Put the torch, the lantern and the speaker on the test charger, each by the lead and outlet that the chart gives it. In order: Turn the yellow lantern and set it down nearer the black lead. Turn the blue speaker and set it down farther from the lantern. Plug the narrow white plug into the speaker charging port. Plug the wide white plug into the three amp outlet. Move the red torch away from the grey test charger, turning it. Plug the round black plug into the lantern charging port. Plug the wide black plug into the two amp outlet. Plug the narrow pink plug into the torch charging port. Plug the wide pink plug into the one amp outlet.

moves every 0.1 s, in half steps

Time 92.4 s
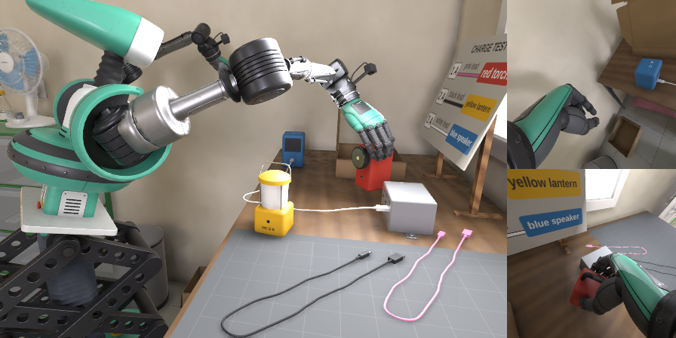C517 R577551464532592521538508408054t516514624i521583625m504583625r487583622l473584609e503502409 L478525567501599490429493430000t515463625i516443626m506456574r490460566l479461559e383502579

R420498510507462497500e483512415
R409500522498462496500e487518435
R408502546492462494500e495512472
R416504569488462496500
R435506591487462498500
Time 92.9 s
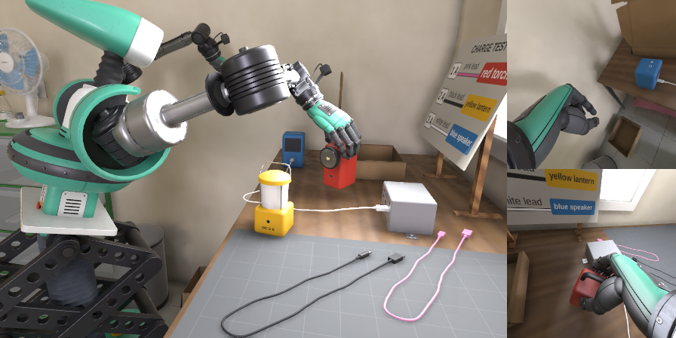C517 R556551472527592530566504425054t516514624i521583625m504583625r487583622l473584609e501505397 L478525567500599490429493430000t515463625i516443626m506456574r490460566l479461559e383502579

R453510599487464501500
R472520580491474503500
R486528551493484503500
R496526524
R497520508500496500500
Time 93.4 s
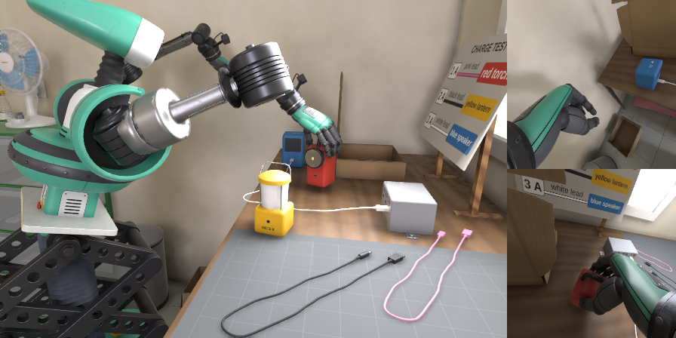C517 R549557489521594527580500440054t516513624i521582625m504583625r487583622l473584609e503504408 L478525567501599490429493430000t515463625i516443626m506456574r490460566l479461559e383502579

R498514499t501532493r501495499l500499500
R499512497
R499510497
R498508499
hold
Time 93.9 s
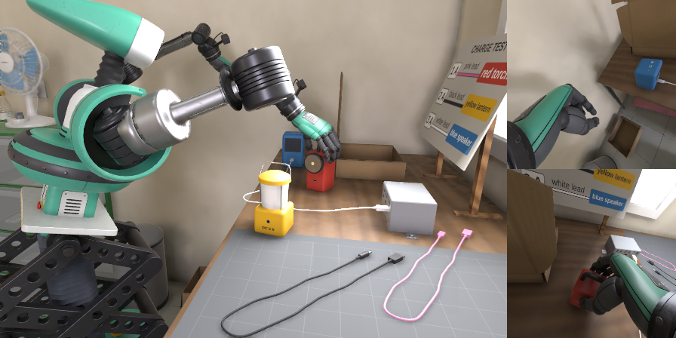C517 R549560489521594528580500440054t516513624i521582625m504583625r488583622l473583609e504505408 L478525567501599490429493430000t515463625i516443626m506456574r490460566l479461559e383502579

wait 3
R500502500t500517498i500491500m500495500r500498500
Rt499500500i500499500m500499500r500499500
Rt500499500i500501500m500501500r500501500l500501500
Rt500499500i500501500m500502500r500502500l500502500
Rt500499500i500502500m500502500r500503500l500503500
Rt500498500i500502500m500503500r500503500l501501500
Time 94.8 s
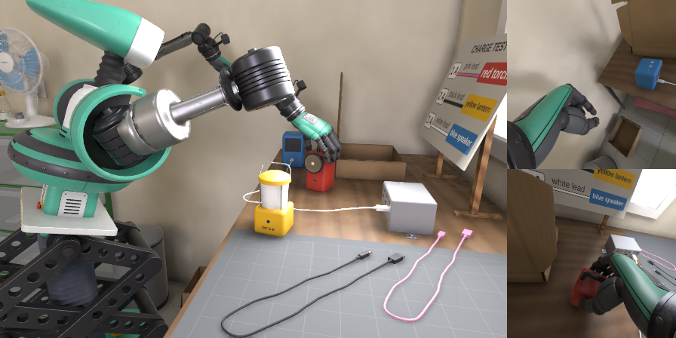C517 R549561489521594527580500440059t516511625i521585626m504585625r488585622l473586609e504505408 L478525567501599490429493430000t515463625i516443626m506456574r490460566l479461559e383502579

Rt500490500i500509500m500508500r500508500l500507499
Rt499488500i500511500m500511500r500511500l500510497
Ri500507500m500507500r500507500l499507498
Ri500501500m500501500r500502500l500503499
R498494499t500499500m500499500
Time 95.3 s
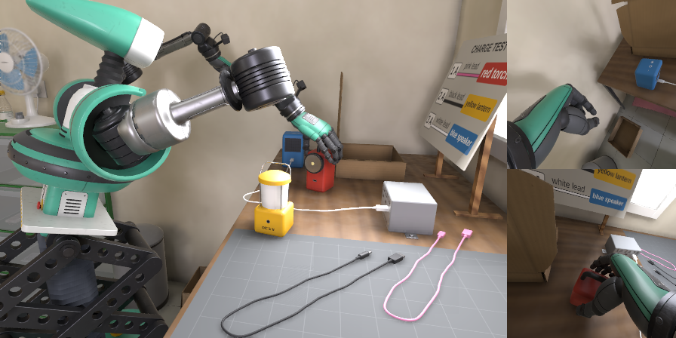C517 R549561489521594527580500440081t515499625i521595626m504595625r488595622l473595607e504505408 L478525567501599490429493430000t515463625i516443626m506456574r490460566l479461559e383502579

R498482499
R500464500t500501500e493482500
R500444500
R500432500
R500430500
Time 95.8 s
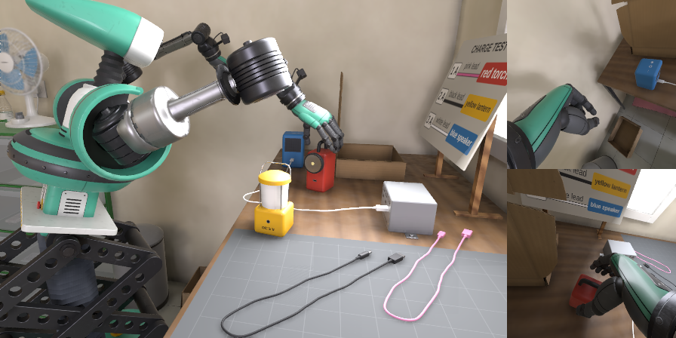C517 R549551489521594527580500440080t515499625i521595626m504595625r488595622l473596607e502502408 L478525567501599490429493430000t515463625i516443626m506456574r490460566l479461559e383502579

R499438502
R500452500
R498470499
hold
hold
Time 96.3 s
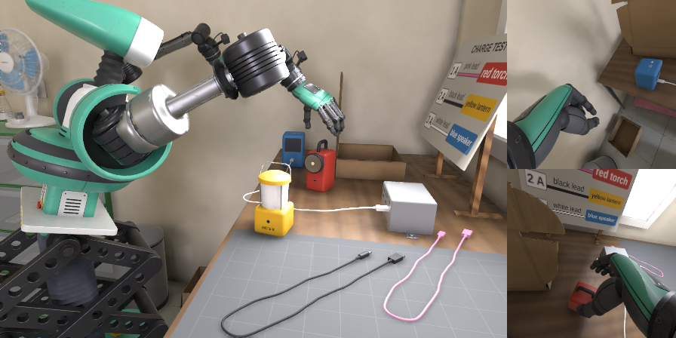C517 R549541489521594527580500440080t515500625i521595626m504595625r488595622l473596607e501499408 L478525567501599490429493430000t515463625i516443626m506456574r490460566l479461559e383502579

R500500500
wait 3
Rt500499500m500499500
Rt500497500i498503500m500486497r500493500l500499501
Rt500493499i496507499m501461481r500467491l502480504
Rt500491499i495509498m502455463r502449468l505454493
R500498500t500492498i496507498m502470458r502458451l507447466
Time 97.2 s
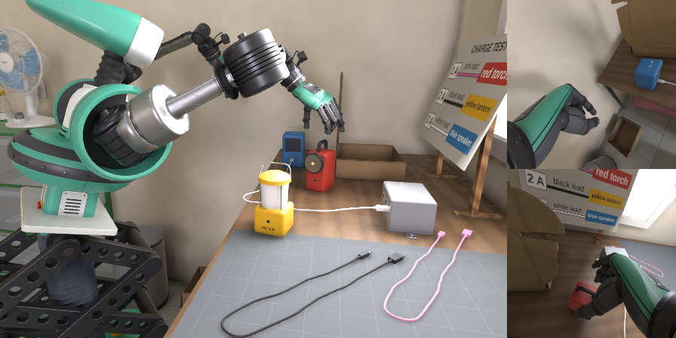C517 R549541489521594527580500440071t515493624i517602625m505555605r488559610l475570610e501499408 L478525567501599490429493430000t515463625i516443626m506456574r490460566l479461559e383502579

Rt500495499m501488473r502481458l503469453
Rr501497478l501492466
Rm500499494l500501487
Rr500500498
Rr500500498l501500498
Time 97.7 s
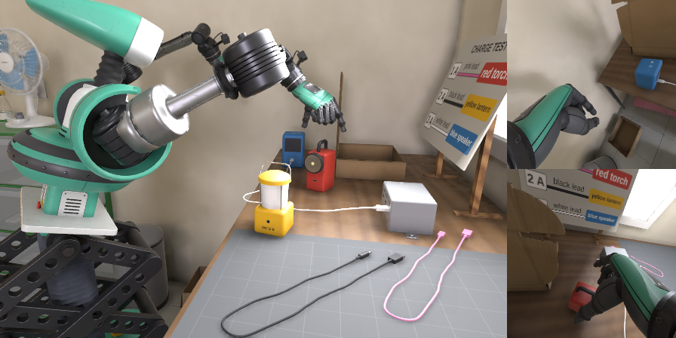C517 R549541489521594527580500440072t515487623i515605624m506544575r490540567l479538563e501499408 L478525567501599490429493430000t515463625i516443626m506456574r490460566l479461559e383502579

Rr500500499
Rl500500498
Rl500500498
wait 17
R485486514500498500500t500505502i500489502
R470478533497494501500t500510501i500484499
R453490555497488501500t500511501i500484495
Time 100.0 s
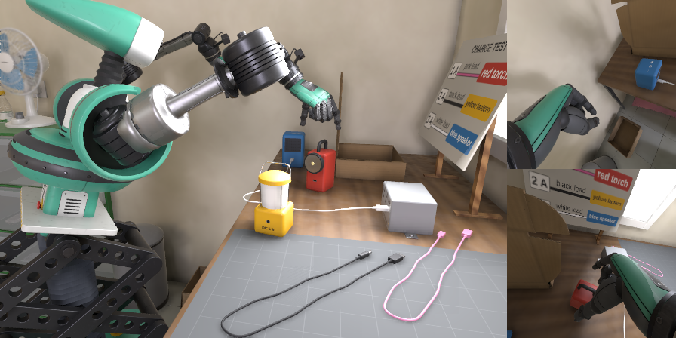C517 R547539491520594528581500441065t515491624i515598625m506544574r490540566l479539560e501497410 L478525567500599490429493430000t515463625i516443626m506456574r490460566l479461559e383502579

R447514570496484502500t500511500i500488488e499488548
R449532581496480502500t500510495i501488485e500492560
R459534584496480502500t500511488i501489489
R477524572497484501500t500512484i501490495
R493510556499488502500t501510487
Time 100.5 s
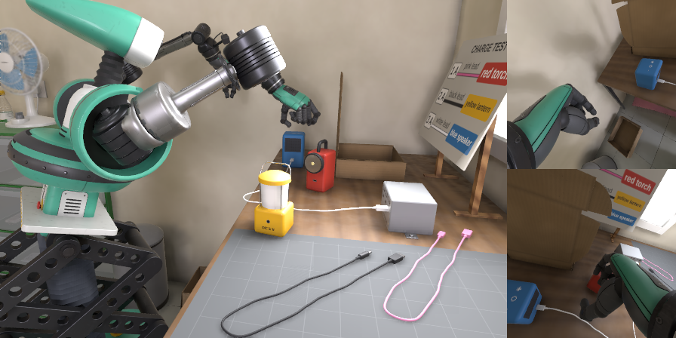C517 R535544511515595526589499454031t516512613i516573608m506544574r490540566l479539560e500496425 L478525567501599490429493430000t515463625i516443626m506456574r490460566l479461559e383502579

R500502532t501511493i501495500
R502500511t501510498i501495500
Rt500506500i500499500
R501500498t500502499i500496498m500500499r500500499l500501498
Rt500496500i500498500m501500500r499500500l500501500
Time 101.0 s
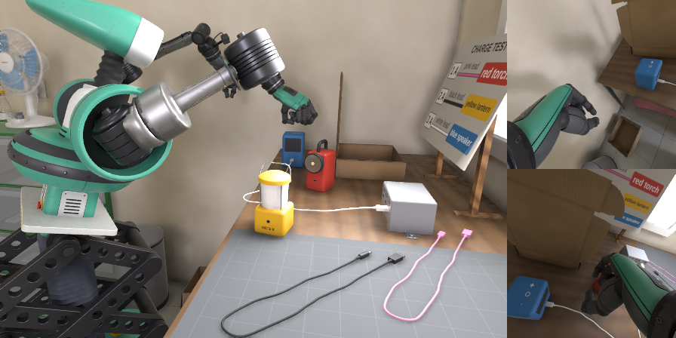C517 R535545515513595527590499457016t516525607i517567607m506544574r490540566l479539560e500497428 L478525567501599490429493430000t515463625i516443626m506456574r490460566l479461559e383502579

Rt501502500m500500501r499500500
Rt501504500m500500501r500500501
Rr501500500 B500500498
Rt500503498i501496498m500500499l501500499 B499500492
Rt499500500i500499500 B497499481
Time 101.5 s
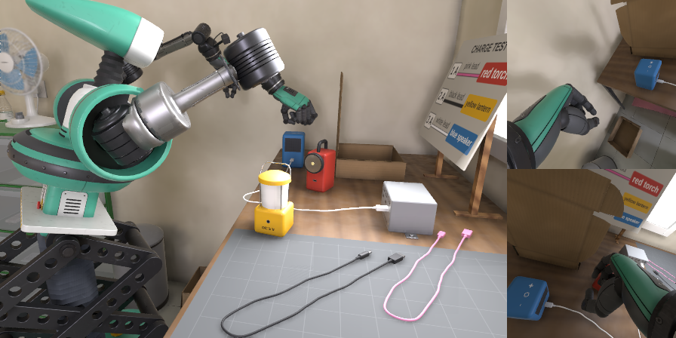C517 R536545514514595527590499456012t517527606i517566608m506544575r490540566l478539560e500497427 L478525567501599490429493430000t515463625i516443626m506456574r490460566l479461559e384502579

Rt500502499i500498499 B494498468
Rt500500501i499502501 B492498456
Rm500500501l500500501 B491498445
B490497436
B488496428
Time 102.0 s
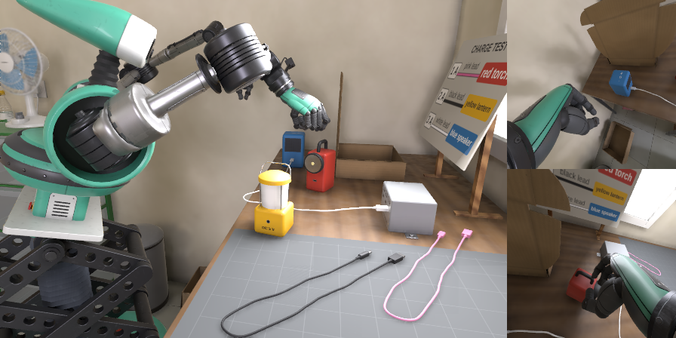C517 R540545490517595524583499444011t517528606i517565608m506543574r490540566l479539560e492497406 L491525550499599490420493441000t515463625i516443626m506456574r490460566l479461559e402502575

B487497422
B486497417
B485497415
B485496415
B486496417
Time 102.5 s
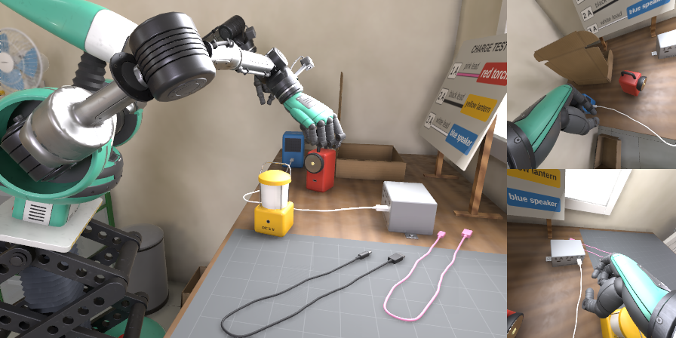C517 R539545435524595518562499422011t517528607i517566608m506543575r490540566l479539560e469497373 L510525508496599490406493468000t515463625i516443626m506456574r490460566l479461559e430502560

B487496420
B488497426
B489498433
B490498442
B492498451
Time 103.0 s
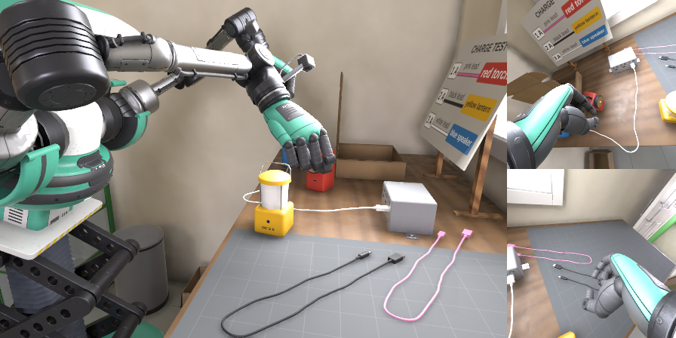C517 R525545393527595512541500409011t517528607i517566608m506543575r490540566l479539560e443497350 L515525471494599492401493492000t515463625i516443626m506456574r490460566l479461559e451502541

B494498463
B496498475
B498499488
hold
hold
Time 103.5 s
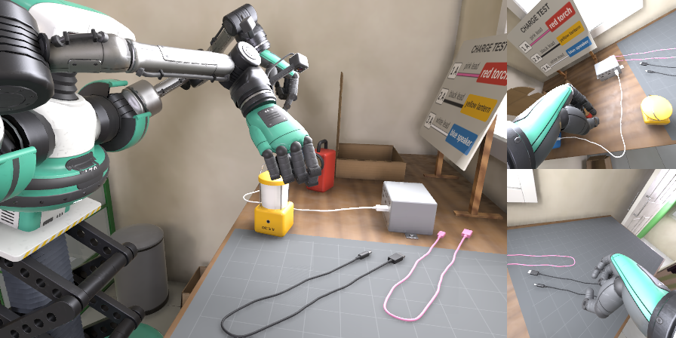C517 R519545381528595510533500406011t517528607i517566608m506543575r490540566l479539560e433497344 L515525459493599492400493500000t515463625i516443626m506456574r490460566l479461559e457502534

hold
hold
hold
hold
hold
